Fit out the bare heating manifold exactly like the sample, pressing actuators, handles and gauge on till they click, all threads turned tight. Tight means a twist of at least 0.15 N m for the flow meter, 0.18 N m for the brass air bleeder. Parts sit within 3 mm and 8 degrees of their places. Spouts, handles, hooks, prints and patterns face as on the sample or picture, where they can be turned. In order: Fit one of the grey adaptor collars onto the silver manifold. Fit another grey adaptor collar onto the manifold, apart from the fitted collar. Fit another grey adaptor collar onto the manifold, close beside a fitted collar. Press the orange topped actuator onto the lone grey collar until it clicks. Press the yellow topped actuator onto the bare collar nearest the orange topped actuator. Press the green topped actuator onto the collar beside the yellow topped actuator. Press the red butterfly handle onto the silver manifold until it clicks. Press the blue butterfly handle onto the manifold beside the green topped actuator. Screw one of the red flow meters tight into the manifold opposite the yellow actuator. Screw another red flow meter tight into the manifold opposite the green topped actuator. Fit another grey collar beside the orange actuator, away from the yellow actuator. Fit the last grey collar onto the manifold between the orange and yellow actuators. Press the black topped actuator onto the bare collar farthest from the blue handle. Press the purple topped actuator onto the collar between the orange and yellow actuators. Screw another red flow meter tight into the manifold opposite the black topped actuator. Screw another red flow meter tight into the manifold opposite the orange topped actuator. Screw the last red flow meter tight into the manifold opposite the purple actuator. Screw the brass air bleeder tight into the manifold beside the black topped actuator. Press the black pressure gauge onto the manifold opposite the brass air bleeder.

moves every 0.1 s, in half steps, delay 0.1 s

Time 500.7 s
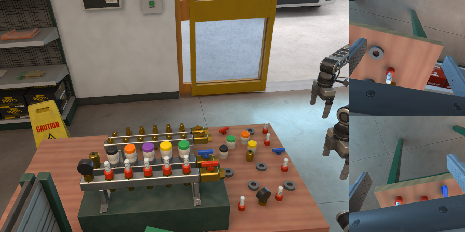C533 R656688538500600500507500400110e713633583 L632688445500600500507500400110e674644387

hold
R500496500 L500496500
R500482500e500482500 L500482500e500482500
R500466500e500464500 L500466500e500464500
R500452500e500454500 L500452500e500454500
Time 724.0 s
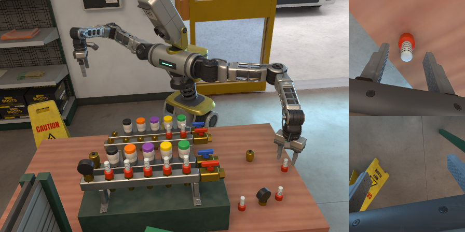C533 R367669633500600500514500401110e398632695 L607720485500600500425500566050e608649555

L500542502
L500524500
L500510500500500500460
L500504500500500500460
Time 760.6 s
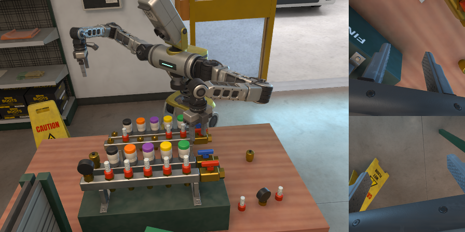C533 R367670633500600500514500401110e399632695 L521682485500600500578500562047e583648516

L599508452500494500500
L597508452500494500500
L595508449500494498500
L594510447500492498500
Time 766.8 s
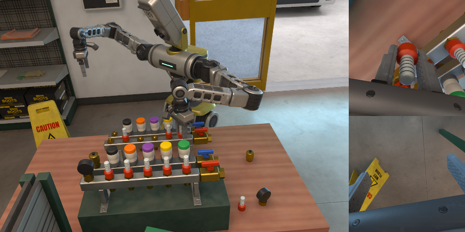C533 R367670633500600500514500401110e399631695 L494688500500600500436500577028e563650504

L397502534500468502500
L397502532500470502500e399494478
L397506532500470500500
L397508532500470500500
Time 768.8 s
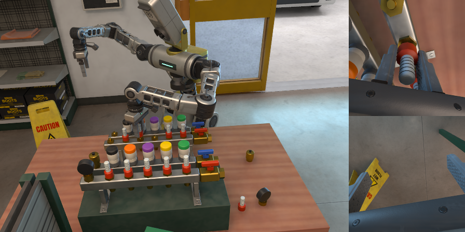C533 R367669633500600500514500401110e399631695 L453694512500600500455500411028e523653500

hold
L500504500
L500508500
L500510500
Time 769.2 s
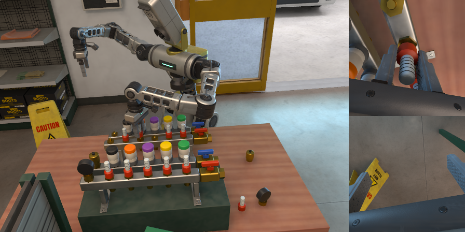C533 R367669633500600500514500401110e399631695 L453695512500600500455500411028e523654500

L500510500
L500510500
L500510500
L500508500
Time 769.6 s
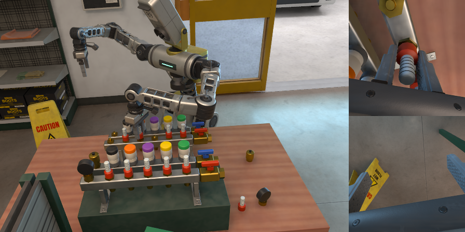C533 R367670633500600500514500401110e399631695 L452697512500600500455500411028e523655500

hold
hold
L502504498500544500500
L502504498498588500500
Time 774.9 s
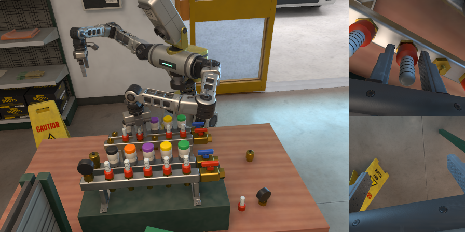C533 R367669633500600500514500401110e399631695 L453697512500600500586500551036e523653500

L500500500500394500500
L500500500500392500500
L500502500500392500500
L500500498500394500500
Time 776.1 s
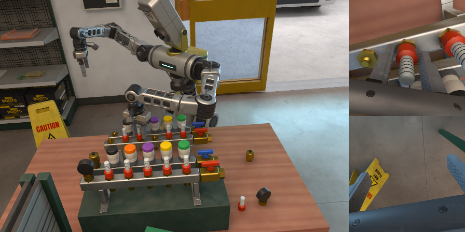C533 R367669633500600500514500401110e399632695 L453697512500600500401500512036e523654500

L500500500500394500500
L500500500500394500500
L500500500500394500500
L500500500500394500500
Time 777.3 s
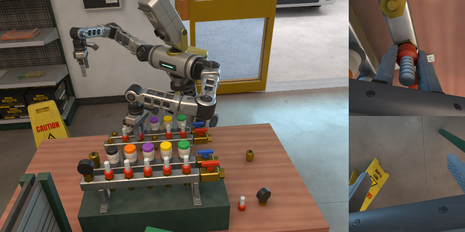C533 R367669633500600500514500401110e399632695 L453698512500600500459500409027e523655500

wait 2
L500500500500544500500
L500500500500588500500
L500500500500604500500
L500500500500606500500
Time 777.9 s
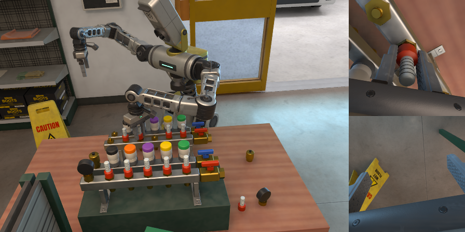C533 R367669633500600500514500401110e399632695 L453698512500600500419500441027e523655500

L500500500500606500500
L500500500500606500500
L500500500500608500500
L500500500500608500500
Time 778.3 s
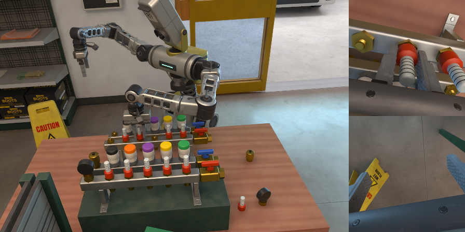C533 R367669633500600500514500401110e399632695 L453698512500600500401500516027e523655500

L500500500500606500500
L500498500500606500500
L500498500500606500500
L500498500500606500500
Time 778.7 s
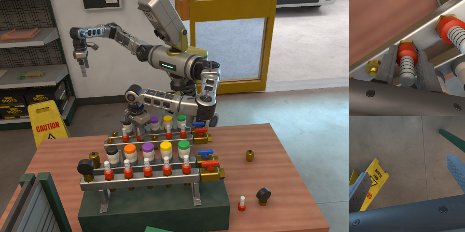C533 R367670633500600500514500401110e399632695 L453698512500600500450500587027e523655500

L500498500500608500500
L500498500500608500500
L500498500500606500500
L500498500500606500500
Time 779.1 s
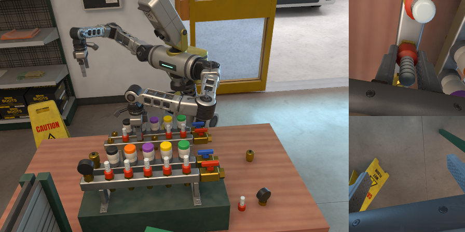C533 R367669633500600500514500401110e399632695 L453698512500600500527500596027e523655500

L500498500500606500500e500492500
L500498500500606500500
L500498500500606502500
L500498500500608500500
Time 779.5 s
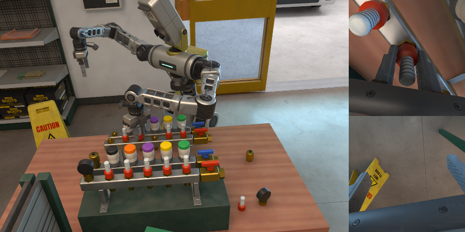C533 R367669633500600500514500401110e399632695 L453698512500600500582500557027e523654500

L500498500500608500500
L500498500500606502500
L500498500500606500500
L500498500500606500500
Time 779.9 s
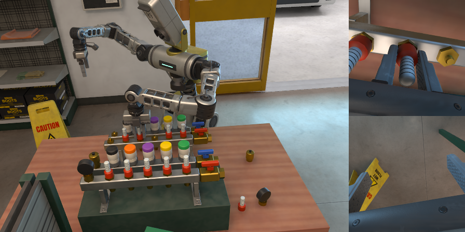C533 R367670633500600500514500401110e399632695 L453698512500600500598500481027e523654500

L500496500500606500500
L500496500500606500500
L500496500500608500500
L500496500500608500500
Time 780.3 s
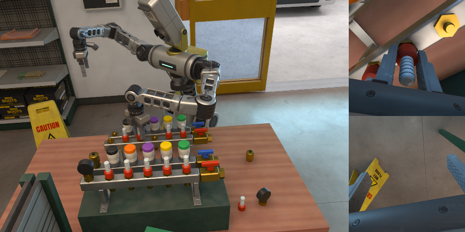C533 R367669633500600500514500401110e399632695 L453698512500600500556500417027e523654500

L500496500500606500500
L500496500500598500500
L500496500500562500500
L500496500500524500500
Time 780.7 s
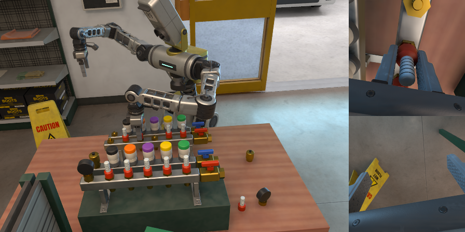C533 R367669633500600500514500401110e399632695 L453698512500600500493500400027e523654500

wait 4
L500494500
hold
L498492500
hold
hold
L500492500500500500510
L500492500500500500509
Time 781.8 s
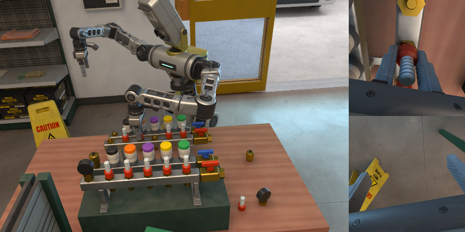C533 R367669633500600500514500401110e399632695 L453698512500600500491500400027e523654500

L500494500
hold
L500504500502476500500
L500502502502434500500
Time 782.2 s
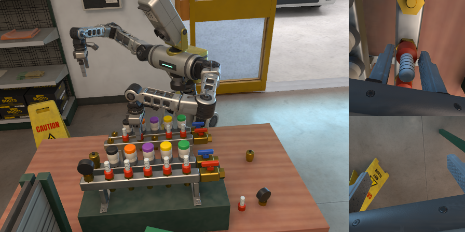C533 R367670633500600500514500401110e399632695 L453697512500600500493500400036e523653500

L500500502500404500500
L500500500500396500500e498496500
L500502500500394500500
L502502500500392500500
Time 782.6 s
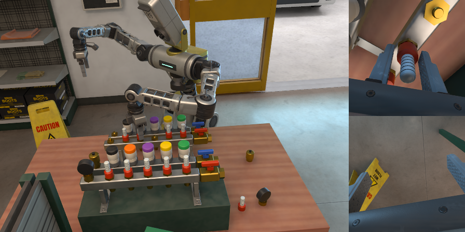C533 R367669633500600500514500401110e399632695 L452697512500600500558500419036e523653500

L502500500500394500500
L500500500500394500500
L500500500500394500500
L500500500500394500500
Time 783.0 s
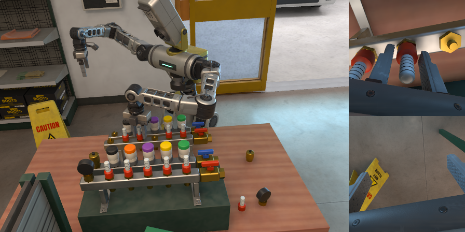C533 R367670633500600500514500401110e399632695 L453697512500600500599500485036e523654500

L500500500500394500500e498496500
L498500500500392500500
L500500500500392500500
L500500500500394500500
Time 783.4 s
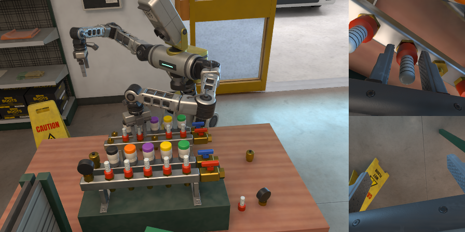C533 R367670633500600500514500401110e399632695 L453697512500600500574500567036e523653500

L500500500500394500500
L500500500500394502500
L500500500500394500500
L500500500500394500500
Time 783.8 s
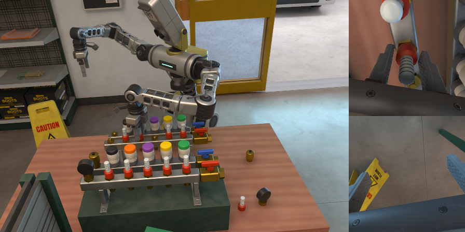C533 R367670633500600500514500401110e399632695 L453697512500600500514500599036e523654500

L500500500500394500500e498496500
L500500500500392500500
L500500500500392500500
L500502500500394500500
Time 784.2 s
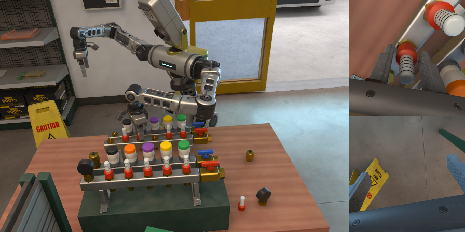C533 R367669633500600500514500401110e399632695 L453697512500600500439500579036e523654500

L500500500500394500500
L500500500500394500500
L500500500500394500500
L500500500500394500500e498496500
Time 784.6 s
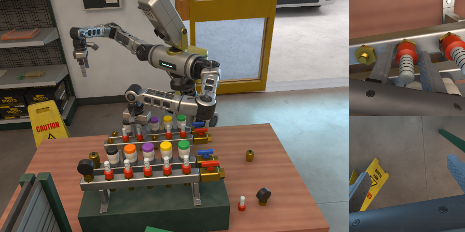C533 R367669633500600500514500401110e399632695 L453697512500600500401500513036e523655500

L500500500500394498500
L500500500500392500500
L500502500500392500500
L500502500500394500500
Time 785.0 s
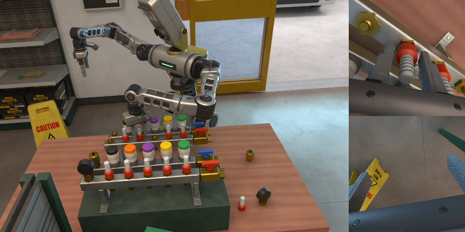C533 R367670633500600500514500401110e399632695 L453697512500600500422500438036e523655500

L500500500500418500500
L500500500500460500500
hold
hold
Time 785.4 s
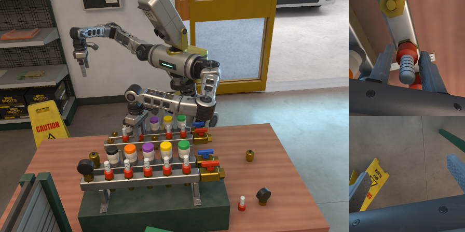C533 R367669633500600500514500401110e399632695 L453698512500600500459500409036e523655500

L500500500500500500464
hold
hold
hold
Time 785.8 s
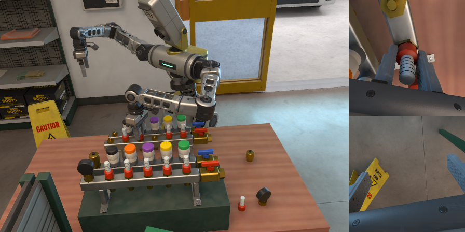C533 R367669633500600500514500401110e399632695 L453698512500600500459500409027e523655500

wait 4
L500502500
hold
hold
L500502500500544500500
L500502500500588500500
L500502500500606500500
L500502500500606500500
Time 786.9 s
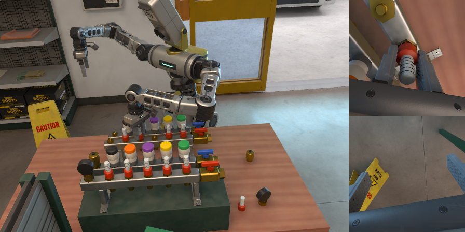C533 R367669633500600500514500401110e399632695 L453698512500600500419500441027e523655500

L500502500500606500500
L500502500500606500500
L500502500500606500500
L500502498500606500500
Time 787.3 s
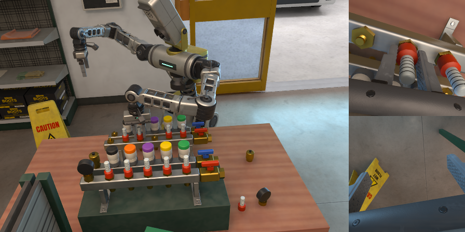C533 R367669633500600500514500401110e399632695 L453698512500600500400500506027e523655500

L498502498500608500500
L498500500500608500500
L498500500500606500500
L498500500500606500500
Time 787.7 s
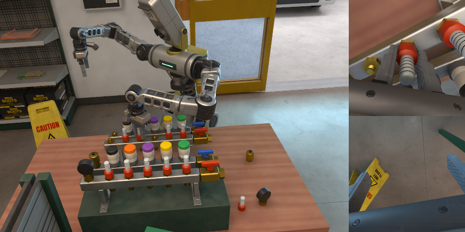C533 R367669633500600500514500401110e399632695 L453698512500600500434500576027e523655500

L498500500500606500500
L498500500500606500500
L498500500500608500500
L498500500500608500500
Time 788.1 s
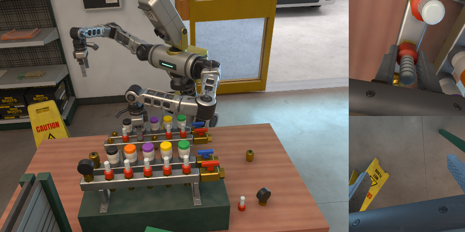C533 R367669633500600500514500401110e399632695 L453698512500600500507500600027e523654500

L498500500500606500500
L498500500500606500500
L498498500500606500500
L498498500500606500500e498492500
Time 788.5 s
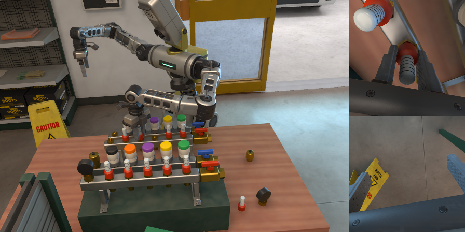C533 R367669633500600500514500401110e399632695 L453698512500600500576500565027e523654500

L498498500500608500500
L498498500500608500500
L498498502500606500500
L498498502500606500500
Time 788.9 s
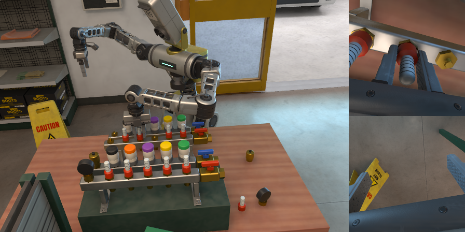C533 R367670633500600500514500401110e399632695 L453698512500600500600500491027e523653500

L500498502500608500500
L500498500500608500500
L500498500500606500500
L500498500500606500500
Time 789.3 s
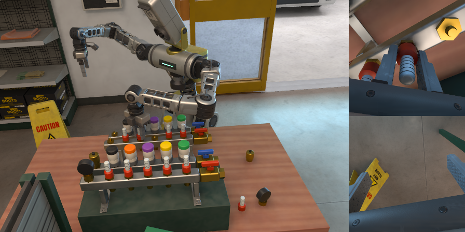C533 R367670633500600500514500401110e399632695 L453698512500600500563500423027e523653500

L500496500500606500500
L500496500500600500500
L500496500500562500500
L500496500500522500500
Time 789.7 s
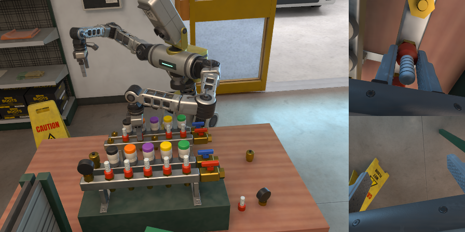C533 R367670633500600500514500401110e399632695 L453698512500600500495500400027e523653500

L500496500500504500500
hold
L500496500500500500510
L500496500500500500509
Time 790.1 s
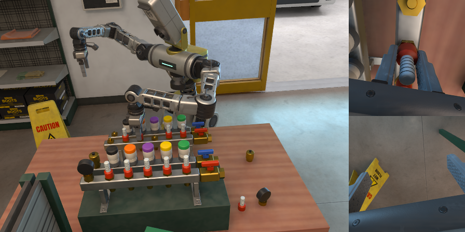C533 R367669633500600500514500401110e399632695 L453698512500600500492500400030e523653500

L500500500500492500500
L500502500500454500500
L500502500500414500500
L500502502500394500500
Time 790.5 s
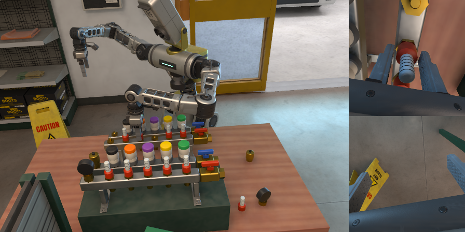C533 R367670633500600500514500401110e399632695 L452698512500600500515500401036e523653500

L502502502502390500500
L502500500502390500500e500498500
L500500498500390500500
L500502500500388500500
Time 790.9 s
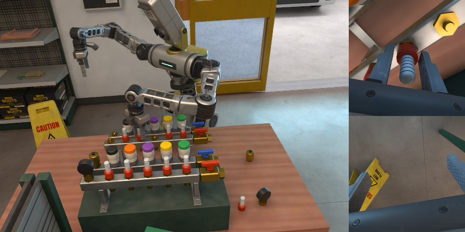C533 R367669633500600500514500401110e399631695 L453698512500600500582500443036e523653500

L500502502500388500500
L500500500500390500500
L500500500500390500500
L500500500500388500500e498498500
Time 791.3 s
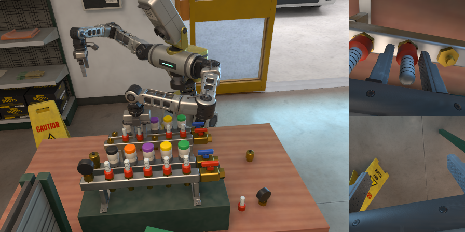C533 R367670633500600500514500401110e399632695 L453698512500600500598500521036e523654500

L500500500500390500500
L500500500500390500500
L500502500500388500500
L500502500500388500500
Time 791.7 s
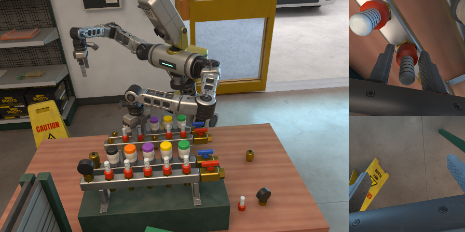C533 R367669633500600500514500401110e399632695 L453698512500600500551500586036e523654500

L500500500500390500500
L500500500500390500500e500498500
L500500500500390500500
L500500500500390500500
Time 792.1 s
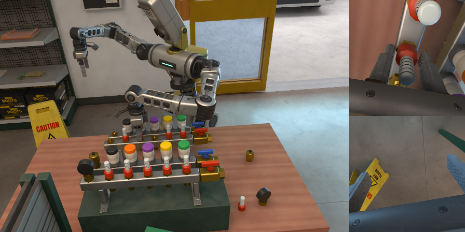C533 R367669633500600500514500401110e399631695 L453698512500600500471500596036e523654500

L500502500500388500500
L500502500500388500500
L500500500500390500500
L500500500500390500500e498498500
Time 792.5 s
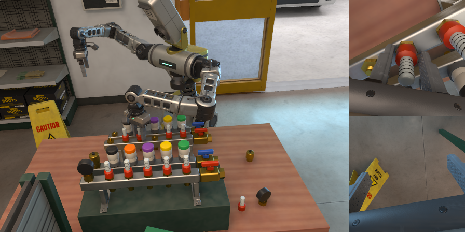C533 R367669633500600500514500401110e399631695 L453698512500600500410500544036e523655500

L500500500500396500500
L500500500500434500500
hold
hold
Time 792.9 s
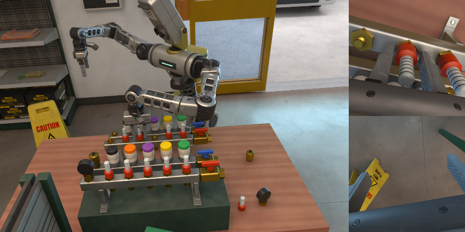C533 R367669633500600500514500401110e399631695 L453698512500600500401500486036e523655500

L500500500500500500464
hold
hold
hold
